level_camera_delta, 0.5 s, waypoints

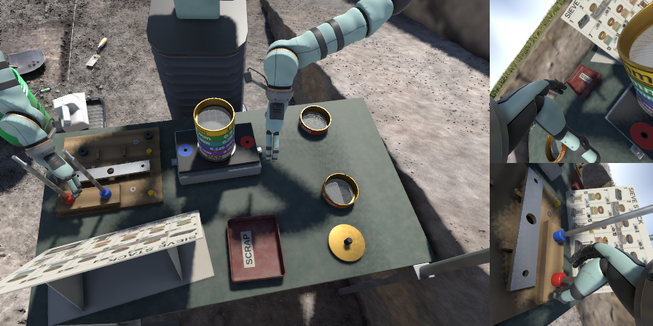R -456 791 326, -20 93 -29, 82 0 -57, 55, tips 13 6 104, 17 74 105, 4 73 105. L 93 676 426, 0 100 0, 0 0 100, 81, tips 13 26 94, 18 -103 95, 4 -104 97. Base. Camera 1587, 4 89 46, 100 -4 0

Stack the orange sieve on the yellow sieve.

R500500500501501499499t500500500i500500500m500499500 L600560470501500499500t500499500i500499500m500499499 B500501500
